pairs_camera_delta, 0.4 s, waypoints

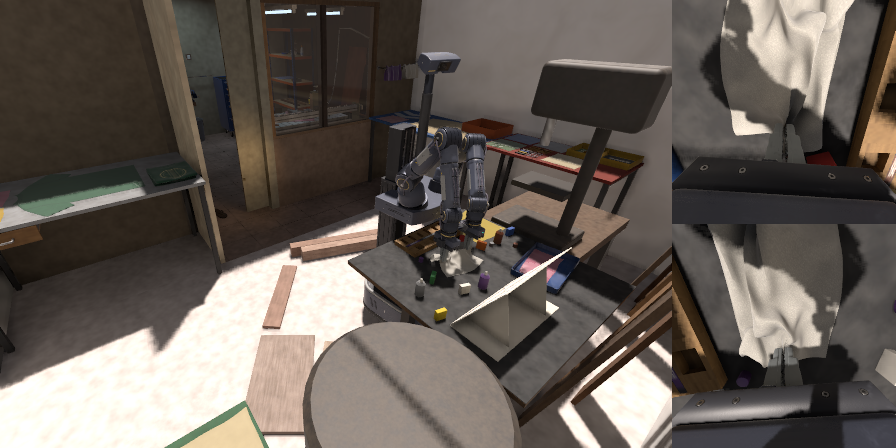R 483 154 1524, 0 86 51, 49 44 -75, 3. L 622 107 1602, 0 86 51, -54 -43 73, 4. Base. Camera 1759, 0 -86 -51

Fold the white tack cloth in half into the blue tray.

R: position x=-1 y=-36 z=-24 rotation rx=+0.1 ry=-0.9 rz=-0.3 grip=+3 | L: position x=+2 y=-37 z=-21 rotation rx=+0.1 ry=-0.4 rz=-0.3 grip=-4 | base forward=+0 left=+0 turn_left=+0.0
